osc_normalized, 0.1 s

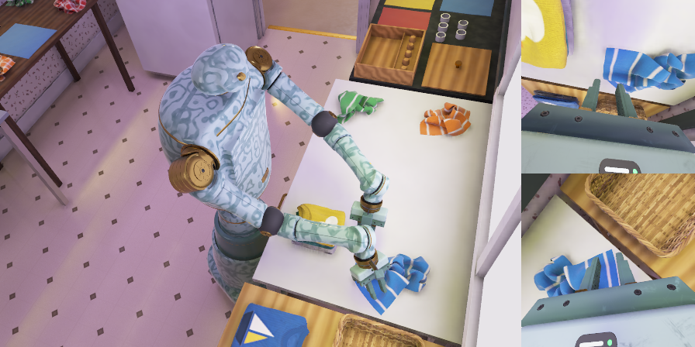R 611 -259 914, 39 -30 -87, -59 -80 1, 29. L 527 -91 919, 1 -43 -90, 100 1 0, 29. Base. Camera 626 -860 2279, -31 53 -79, 92 36 -11

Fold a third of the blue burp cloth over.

[-0.003, -0.002, -0.065, 0.000, 0.000, 0.000, 0.48, 0.000, 0.000, -0.058, 0.000, 0.000, 0.000, 0.48, 0.000, 0.000, 0.000]
